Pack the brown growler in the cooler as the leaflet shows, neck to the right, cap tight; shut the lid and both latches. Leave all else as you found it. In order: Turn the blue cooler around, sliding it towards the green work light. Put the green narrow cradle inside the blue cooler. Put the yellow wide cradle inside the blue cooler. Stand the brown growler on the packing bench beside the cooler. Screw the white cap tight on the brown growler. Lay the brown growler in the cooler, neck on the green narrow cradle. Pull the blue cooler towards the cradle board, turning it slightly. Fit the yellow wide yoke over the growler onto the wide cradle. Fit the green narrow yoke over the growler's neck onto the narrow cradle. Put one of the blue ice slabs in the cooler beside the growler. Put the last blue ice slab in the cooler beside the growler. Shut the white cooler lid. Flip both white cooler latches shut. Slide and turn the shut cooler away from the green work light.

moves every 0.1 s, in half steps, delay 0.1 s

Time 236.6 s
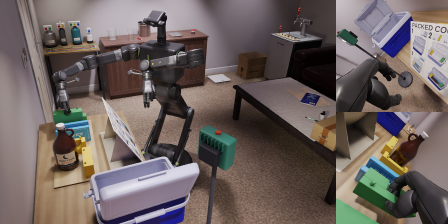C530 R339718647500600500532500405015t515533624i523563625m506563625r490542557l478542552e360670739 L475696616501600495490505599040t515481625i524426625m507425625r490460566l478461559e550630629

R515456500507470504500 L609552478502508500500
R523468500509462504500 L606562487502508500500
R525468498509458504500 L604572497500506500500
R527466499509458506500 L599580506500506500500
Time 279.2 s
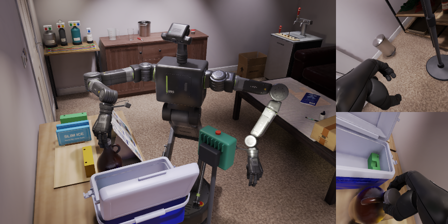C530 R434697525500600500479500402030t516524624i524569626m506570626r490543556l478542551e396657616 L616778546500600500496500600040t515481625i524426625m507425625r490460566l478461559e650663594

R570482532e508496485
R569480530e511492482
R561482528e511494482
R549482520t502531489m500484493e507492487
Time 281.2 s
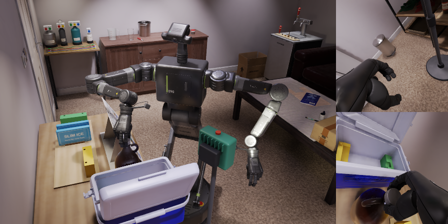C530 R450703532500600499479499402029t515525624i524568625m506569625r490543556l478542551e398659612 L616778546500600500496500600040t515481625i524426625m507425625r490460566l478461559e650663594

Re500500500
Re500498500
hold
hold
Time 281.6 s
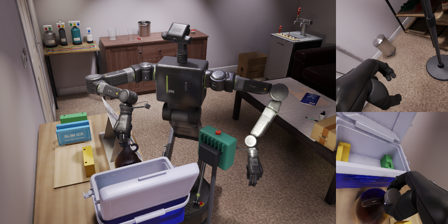C530 R450703532500600499479499402029t514525624i524568625m506569625r490543556l478542551e398659612 L616778546500600500496500600040t515481625i524426625m507425625r490460566l478461559e650663594

hold
Rt505530489 Lt500502500i500497500
Lt499515501i500482499m500490500r500500506l501500501
Lt499534497i499464493m499474498r498492527l501501515
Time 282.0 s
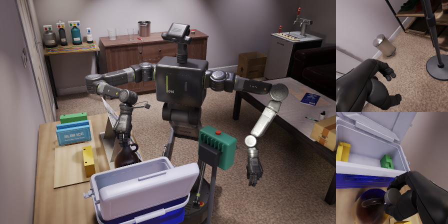C530 R450703532500600499479499402029t515525624i524568625m506569625r490543556l478542551e398659612 L616778546500600500496500600042t515482625i524424625m507425625r490460566l478461559e650663594

Lt500547486i498456486m498456490r495456547l497479541
Lt500540482i497463483m498460487r493421535l492437539
Lt499524484r496425512l489416508
Lt500509492m499487492r501451492l493435484
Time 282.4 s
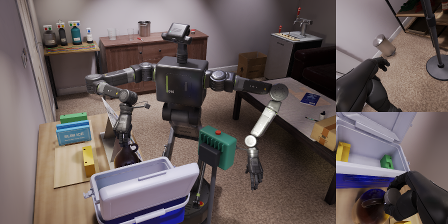C530 R450703532500600499479499402028t515525624i524568625m506569625r490543556l478542551e398659612 L616778546500600500496500600096t515533610i521373609m505377614r483390614l471405604e650663594

Lt500503497i500497498m499492495r504485494l498471480
Lr504491495l500492491
R500482502500500500500 Lt500501499
hold
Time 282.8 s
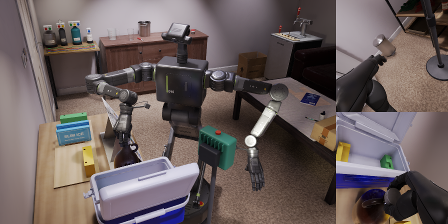C530 R450702532500600499479499402029t515525624i524568625m506569625r490543556l478542551e398659612 L616778546500600500496500600096t515536607i521370607m504370609r487372606l469376584e650663594

Lr500498499
hold
hold
R501480504500500500500
hold
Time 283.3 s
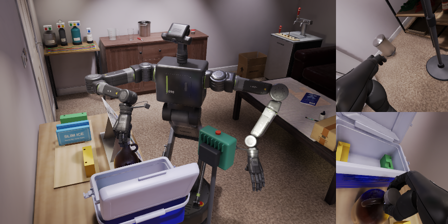C530 R450702532499600499479499402029t516525624i524568625m506569625r490543556l478542551e398659612 L616778546500600500496500600096t515537606i521370607m504369609r488369604l469375584e650663594

hold
hold
hold
R501480504500500500500
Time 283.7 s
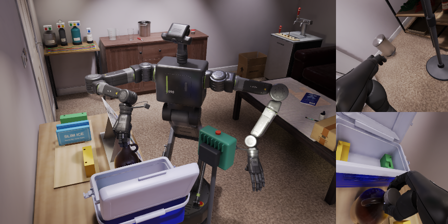C530 R450703532499600500479500402029t516524624i524569625m506570626r490543556l478542551e398659612 L616778546500600500496500600096t515537606i521370607m504369609r488369604l469375584e650663594

hold
hold
hold
hold
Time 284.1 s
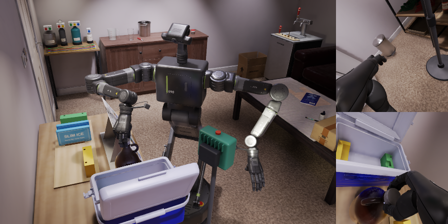C530 R450703532499600501479501402029t517524624i524569625m506570626r490543556l478542551e398659612 L616778546500600500496500600096t515537606i521370607m504369609r488369604l469375584e650663594

R500494502t500516496i499492498m500492497 L472490503499498506500t500495505i500505505m500506505r500505505l502505505
Rt499500500i500499500m500500501 L441480504497498514500
Rt500499500i500501500m500501500 L411472502497498522500i500506505m500506505r500506505l502505505
Rt500500499i500502500m500502500 L397468501496496524500t501497503i500505503m500504503r500505503
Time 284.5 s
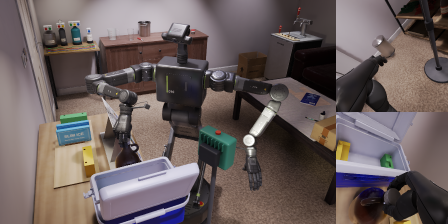C530 R450703532499600500479499402033t516521625i525569626m506570627r490543556l478542551e398659612 L608776546494600499495501600096t515532611i521374611m504375613r488373609l471382591e650664592

Rt501501499i500502500m500502499 L385466500496496526500t501497502i500503502e487516476
Rt501501499i500503500m500502499 L384468502496496526500t500498501m500501500e486524474
Rt500495500i500508500m500508499r500498504l501498502 L386468502495496528500t500498500i500503501m500502500e483526469
R500502502t499489500i499511500m500511500r500499503l501497503 L386466501495494528500t499500500i500501500m500500499
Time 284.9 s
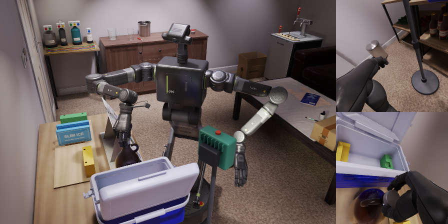C530 R450702532499600500479499402041t517518624i525573626m506575626r490543557l478541551e398659612 L582769546474596495491503600096t515529613i521379614m504378615r488377611l472384593e647668587

R502498500500498498500m500508500r500498507l500498505 L386466501495494528500t500499501i500501501m500501501
R504490501t499495500l500499504 L388466503495496528500t500496503i500502501m500501501
R502472499500496498500t499500500r500500504 L390464503493496527500t500492504i500505502m500503501
R500458498500494500500r500500502l501500502 L392460504493496527500t500501499i500498499m500499499e458536452
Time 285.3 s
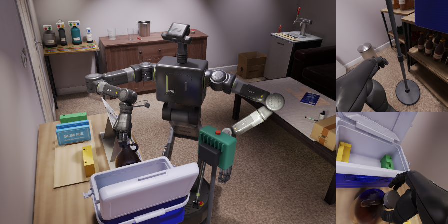C530 R451701532500600500480500402058t515509624i524582626m506583626r490541563l478539556e398658611 L561762546458590491487504599096t515527615i521381615m504379616r488377611l472384593e640675578

R499456498500484500500m501499500r500500502 L393460506495496528500m500498499e454536452
R498466500500470500500t500501500l500500502 L395458507495496530500e451540457
R498480501500456500500r500500502l500500502 L399456508494494532500m500499500e451544463
R498486501500446500500 L401452510494494532500e449546467
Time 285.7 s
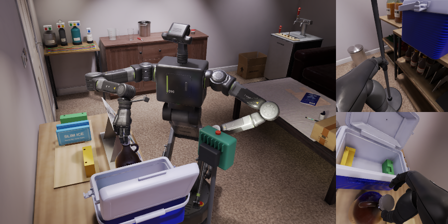C530 R451693531500600500495500400056t515511624i524582626m507582626r490541565l479539558e397656613 L539754547441580486483505598096t515528613i521378614m504378615r488377611l472384593e631684569

R499492504500440500500 L403448511494494533500e446548470
R499494504500438500500r500499500 L404448511494494533500e450560487
R501496504500436500500 L404448513493494535500e451578506
R501496502500436500500 L404450513494496533500e450590520
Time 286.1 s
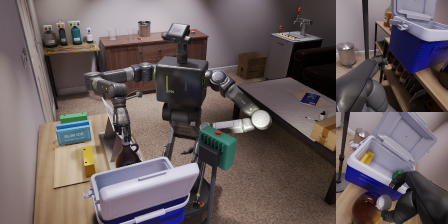C530 R450692531500600500542500409056t515511624i524582626m507582626r490540566l479539559e396657616 L516742549423561479477504597096t515528613i521378614m504377615r488377611l472384593e620696566

R501498502500436500500 L409452510494494532500e446590526
R501496502500436500500 L410452506494494532500e437584528
R500498502500436500500 L415460501495494530500e436578532
R501500502500438500500 L419470494494496525500e436570533
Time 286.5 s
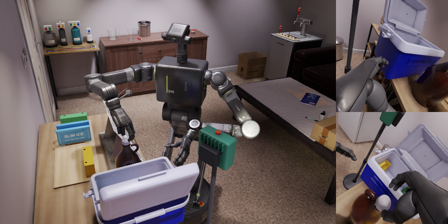C530 R451692532500600500573500432056t515511624i524582626m507582626r490540566l479539559e398660612 L499733550414544475473503596096t515528613i521378614m504378615r488377611l472384593e607713571

R502500500498438500500 L427480486495496521500e439556530
R501500502500438500500 L431486479495498519500e441550531
R501500502500436500500 L434490475498498518500e441550537
R502500500500438500500 L438492474498498516500e440548543
